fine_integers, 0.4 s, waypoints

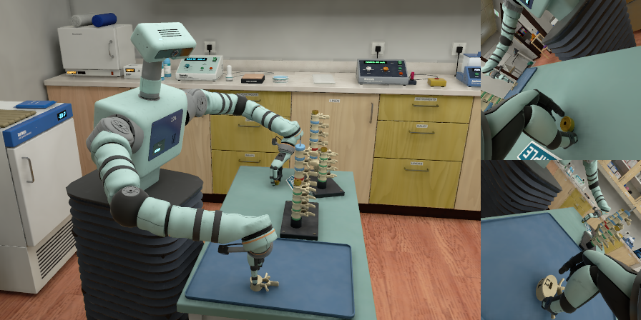R 546 -280 46, 0 0 -100, -24 97 0, 32, tips 13 9 104, 13 69 106, 5 36 62. L 386 348 16, 0 0 -100, 16 99 0, 21, tips 13 -16 105, 13 -62 105, 5 -37 62. Base. Camera 890 -1167 724, -37 86 -36, 92 39 -1
54553,-27980,4577,3825,-31163,12,3156,1250,873,10432,1253,6935,10561,518,3643,6236,38578,34764,1577,2500,31295,-20,2074,1285,-1606,10477,1300,-6226,10545,508,-3654,6250,0,0,0

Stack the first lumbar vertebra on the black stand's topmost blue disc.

54537,-27965,2639,3822,-31176,13,3219,1264,850,10432,1253,7002,10560,519,3664,6198,38540,34792,1580,2413,31321,11,2162,1279,-1563,10468,1278,-6301,10542,503,-3635,6271,-5,-26,-9
